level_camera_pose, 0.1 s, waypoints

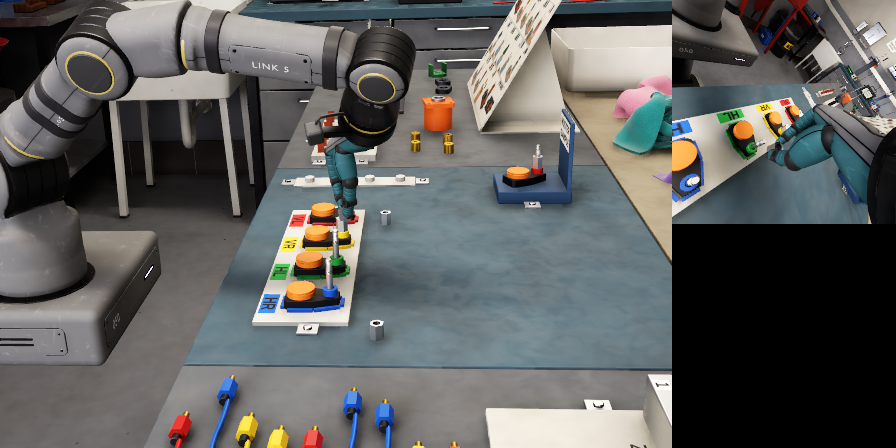R -2 371 1004, 1 100 -1, -32 1 95, 3, tips 14 28 104, 13 49 105, 6 38 53. Base. Camera 469, -1 37 93, 100 4 0
R499593501501600499468501595003t500500500i500500500m500500500 B500500500

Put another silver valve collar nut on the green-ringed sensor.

R496595504500600500454500589000t502516495i503485494m500499501 B499500500
